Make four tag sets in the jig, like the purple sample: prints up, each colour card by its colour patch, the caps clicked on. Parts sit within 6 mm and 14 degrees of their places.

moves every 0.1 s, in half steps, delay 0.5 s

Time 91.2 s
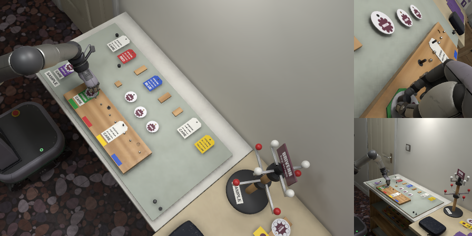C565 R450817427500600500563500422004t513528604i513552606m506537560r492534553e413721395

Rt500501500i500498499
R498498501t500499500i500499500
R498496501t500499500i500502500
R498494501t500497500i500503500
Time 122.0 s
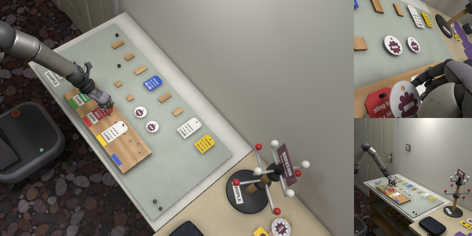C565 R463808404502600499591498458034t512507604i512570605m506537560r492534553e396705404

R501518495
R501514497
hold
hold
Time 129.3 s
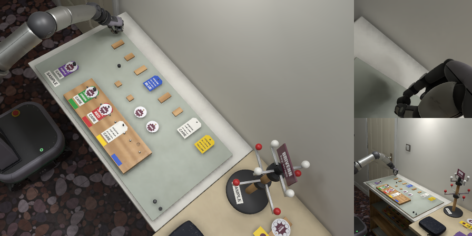C565 R469815506500600500593500536005t512526604i513549606m505537559r492534553e413735441

R496498365500550500500
R496498365498550501500
R495498363498550501500
R495498363498548501500
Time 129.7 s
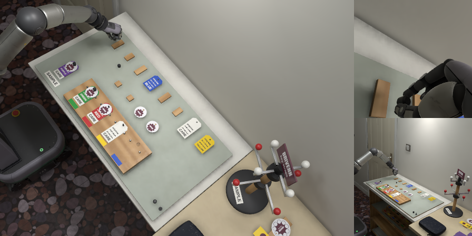C565 R468810489500600500599500513005t512526604i513549606m505537559r492534553e408724436

R495498363499548498500e484474470
R494498366499548498500e487478470
R494500366500548500500e490482471
R494498366498550501500
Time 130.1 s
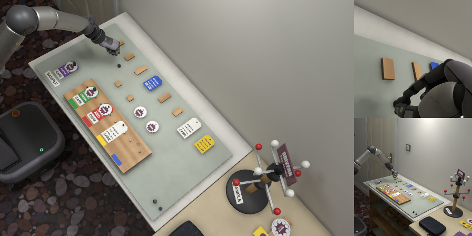C565 R468810467500600500599500486005t512526604i513549606m505537559r492534553e404716430

R496500365498550501500
R494498366498548501500
R495498370500546500500
R494498378500544500500
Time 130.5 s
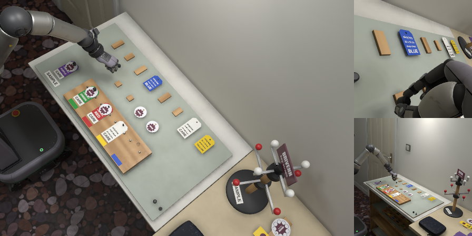C565 R467810446500600500592500461005t512526604i513549606m505537559r492534553e402712425

R495498398500538500500
R495500421498530501500
R496500451
hold
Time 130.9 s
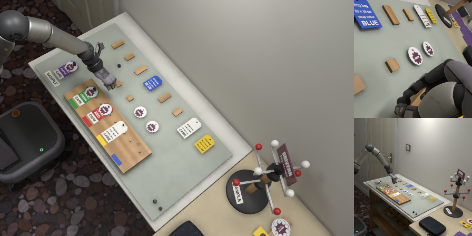C565 R467810425500600500579500438005t512526604i513549606m505537559r492534553e402710419

hold
R499498498499502498500
hold
hold
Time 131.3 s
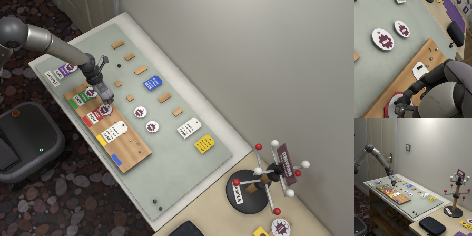C565 R466810409500600501565501424005t512526604i513549606m505537559r492534553e402709412

hold
R499508503e504504511
R500516504e510510517
R502522503
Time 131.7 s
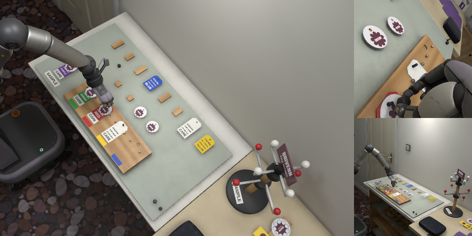C565 R466810407500600500563500422005t512526604i513549606m505537559r492534553e403709411

R501524502
R501520497
R499516494
R499514494
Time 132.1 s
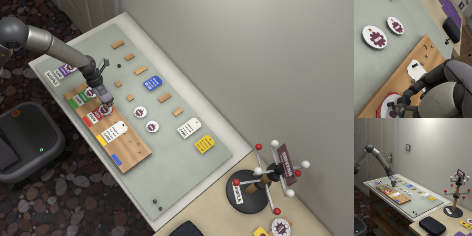C565 R466810407500600500563500422005t512526604i513549606m505537559r492534553e403710412

R499512498
R498512501
R498510501
hold
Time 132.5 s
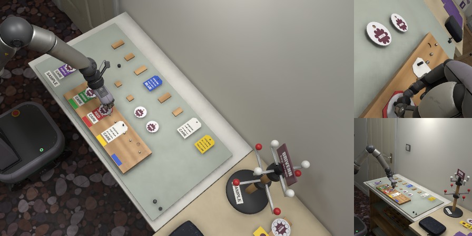C565 R467814407500600500563500422005t512526604i513549606m505537559r492534553e405712414

hold
hold
hold
R498498501t500501500i500498500
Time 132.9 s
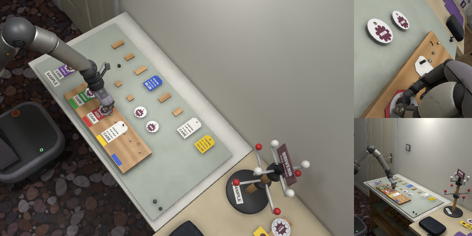C565 R467816406500600500563500422005t512526604i513549606m505537559r492534553e406713415

Rt499500500i500499500
R498496501t500498500i500502500
R498494501t500497500i500503500
R498490501t500496500i499505500
R498482501t500495500i499509500m500500501r500500501
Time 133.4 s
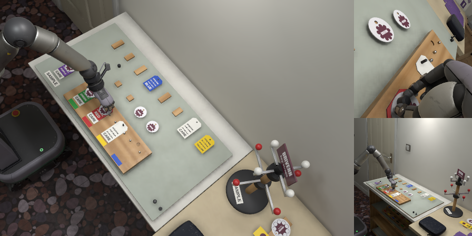C565 R467817406500600500563500422004t512526604i513549606m505537559r492534553e406713416

R498474501t500498500m500500502
R495470499500502500500i500505499r500500502
R480468491500514500500m500500502
R464470479500528500500
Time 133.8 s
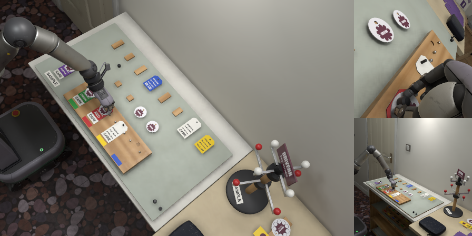C565 R467817406500600500563500422007t512524604i513550606m505537559r492534553e406713416

R448478468500542500500
R438486463500548500500e478484499
R434492460500552500500e479486501
R434496460500550500500e482488501
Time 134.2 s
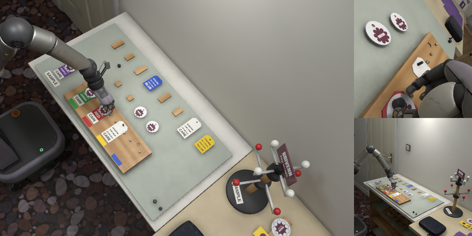C565 R467814406500600500563500422014t512520604i513558606m505537561r492534554e405712414

R437498461500548500500e486490497
R443498464498542501500e488492496
R460498475498530501500e492496495
Re496498498
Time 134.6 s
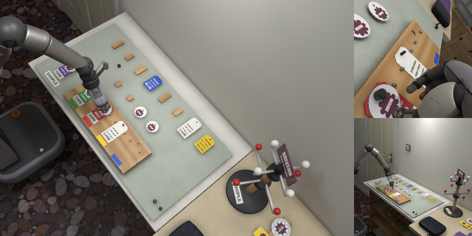C565 R461810402500600500548500412014t512521604i513559605m505537562r492534555e401708412

R489498497500508500500
R496500500
hold
hold
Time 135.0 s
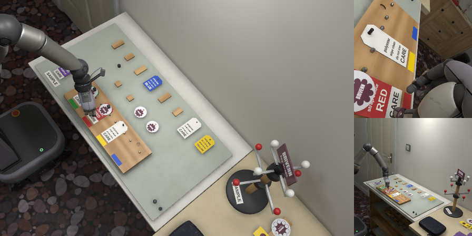C565 R451810396501600500523500403014t512521604i513559605m505537562r492534555e398707412

B500499500
B500495500
B500488500
B500478500
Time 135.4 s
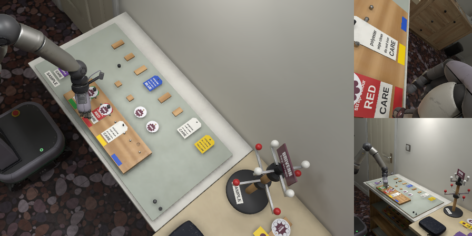C565 R448810394500600500516500401014t512521604i513559605m505537562r492534555e398706412

B500469500
B500460501
B501453501
B501446501
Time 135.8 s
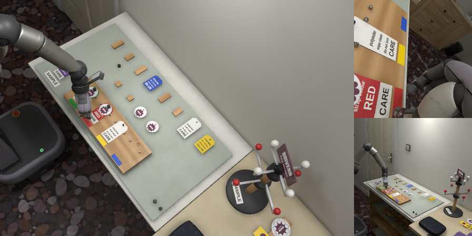C565 R449810393500600500515500401014t512521604i513559605m505537562r492534555e398706411

B501441500
B500436500
B500432500
B500429501
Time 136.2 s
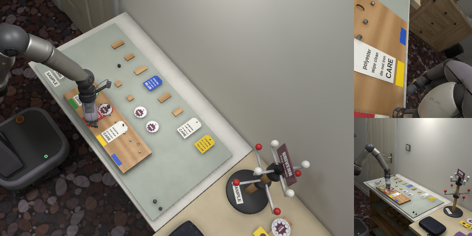C565 R457810383500600500516500401014t512521604i513559605m505537562r492534555e406706402

B501427501
B501427501
B501428501
B500430501
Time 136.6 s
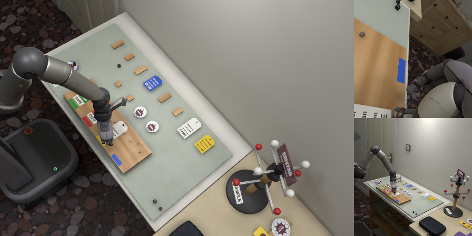C565 R474810363500600500516500401014t512521604i513559605m505537562r492534555e421706383

B500433501
B500437500
B500443500
B500449500
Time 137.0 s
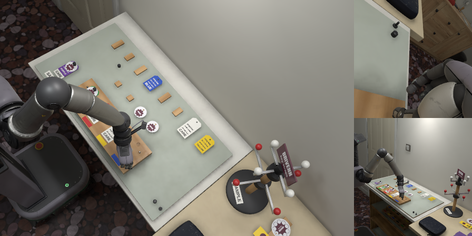C565 R493810340500600500516500401014t512521604i513559605m505537562r492534555e441706360

B501457501
B501465501
B500473500
B500482500
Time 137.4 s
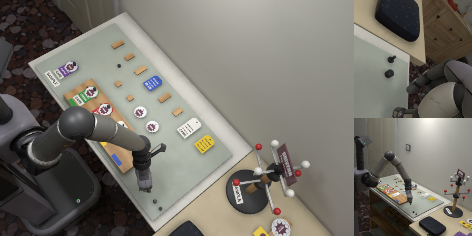C565 R511810319500600500516500401014t512521604i513559605m505537562r492534555e458706339

B500491500
hold
hold
hold
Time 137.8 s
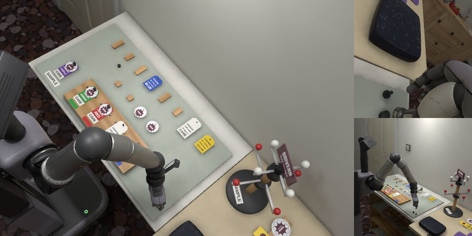C565 R522810306500600500516500401014t512521604i513559605m505537562r492534555e470706325

hold
R498520492t501502500i500499500
R496538489
R495556487500502500500t500503500i500498500m500500499r500500499
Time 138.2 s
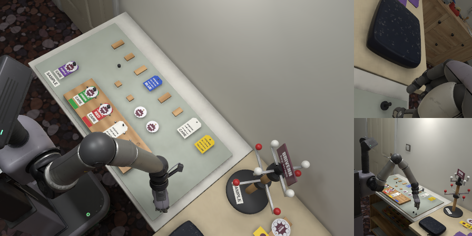C565 R524810304500600500516500401014t512521604i513559605m505537562r492534555e474706321

R496562489t500501500i500501500m500500501r500500501
R498554492t500502500i500498500m500500499r500500499
R498542497t500501500i500498500m500500501r500500501
R498524501t500502500m500500499r500500499
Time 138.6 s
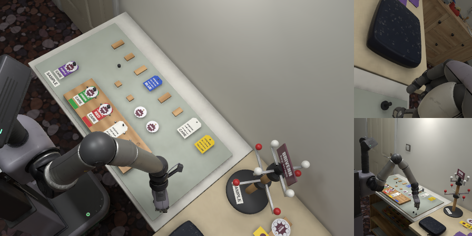C565 R524811303500600500516500401013t512521604i513558605m505537562r492534555e474706321

R497512502t500502500i500498500m500500499r500500499
Rt500501500m500500501r500500501
R498500501t500499500m500500501r500500501
hold
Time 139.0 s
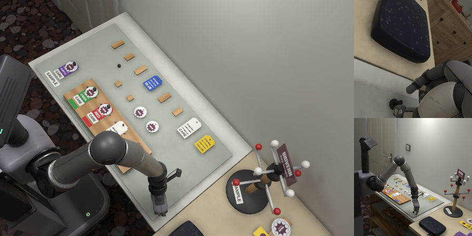C565 R523820301500600500516500401011t513523604i513557605m505536562r492534555e480711323

hold
Rt500504500i500496500
hold
Ri500496500
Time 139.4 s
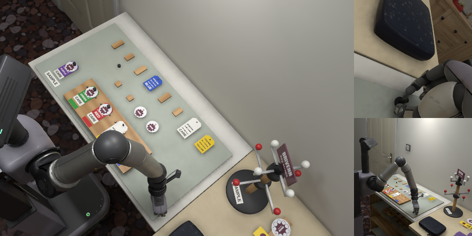C565 R523823301500600500515500401008t513525604i513555605m505536562r492534555e482713325

Rt500504500i500495500
Rt500504500
Rt500504500i501495500
Rt500504500i501495500
Rt500504500i501495500
Rt500501499i500499499r500500499
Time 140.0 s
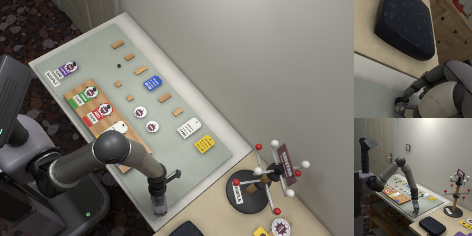C565 R523823301500600500515500401004t513528604i513552605m505536562r492534556e482713324

Rm500500499
R498496501
R498492501r500500499
R498480501t500501500m500500499
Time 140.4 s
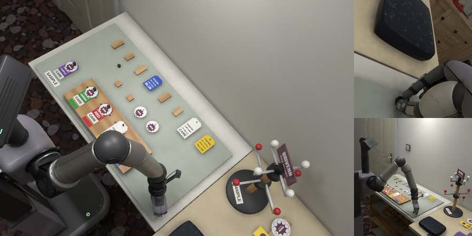C565 R523823301500600500515500401000t513531605i514547606m505536562r492534556e482713325

R498464501
R497450507500498500500e466470486
R491440517500492500500e453464488
R482440541500486500500e446462500
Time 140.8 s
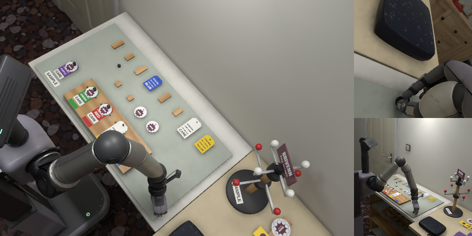C565 R523823301500600500516500401000t513531604i514547605m505536562r492534555e482713324

R470446571500480500500e442464512
R463460597500476500500e446472527
R457476615500474500500e454480539
R453488624500472500500e461488547
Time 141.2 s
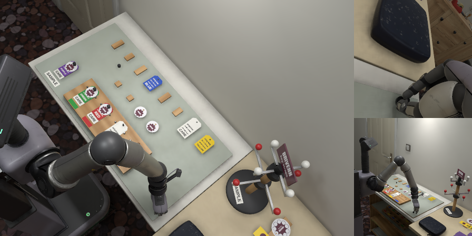C565 R523818301500600500516500401000t513531604i514547605m505537561r492534554e479711323

R452496627500472500500e466494548
R451498628500472500500e469498549
R451500628501472502500e470500548
R449500629501472502500
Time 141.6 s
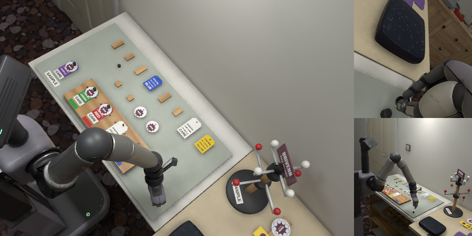C565 R520810310500600500525500403000t513531604i514547605m505537561r492534554e471705324

R449500629501472502500
R451500625500472500500
R454502621500474500500
R461504605500478500500e483514545
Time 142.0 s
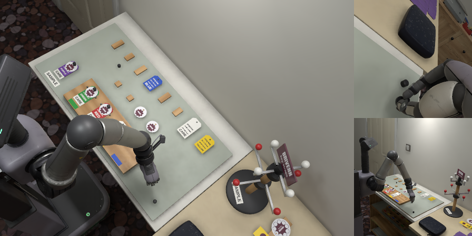C565 R513809329501600500539500408000t513531604i514547605m505537561r492534554e465703332

R467508585501482502500e486514539
R477510558501486502500e491512528
hold
hold
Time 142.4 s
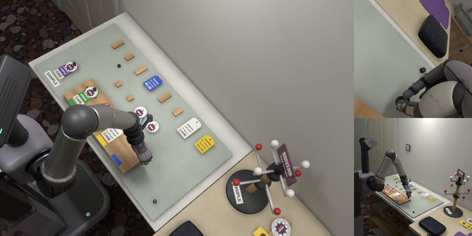C565 R506809349500600500552500415000t513531604i514547605m505537561r492534554e461704339

hold
hold
R498518504
R498534504
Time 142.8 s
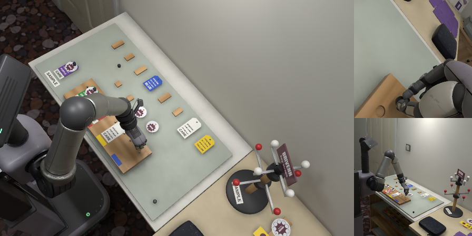C565 R500810364500600500561500421000t513531604i514547605m505537561r492534554e458706346

R498540504
R499532503
R498524501
R498518501
